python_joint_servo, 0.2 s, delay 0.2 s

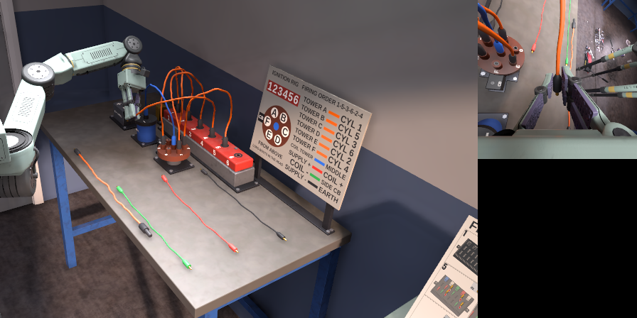R joints -70 111 100 57 26 116 74, 654 265 189, -23 -67 -71, -88 -17 44, 14. Torso joints 603. Base. Camera 139 -1203 909, 47 73 -50, 86 -51 7
arm.servo_j([-1.229, 1.944, 1.749, 0.991, 0.453, 2.019, 1.294])
arm.gripper.move(0.014)
torso.move(0.603)
base.move(0.000, 0.000, 0.000)

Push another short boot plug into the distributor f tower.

arm.servo_j([-1.319, 1.872, 1.805, 0.908, 0.154, 1.864, 1.547])
arm.gripper.move(0.000)
torso.move(0.602)
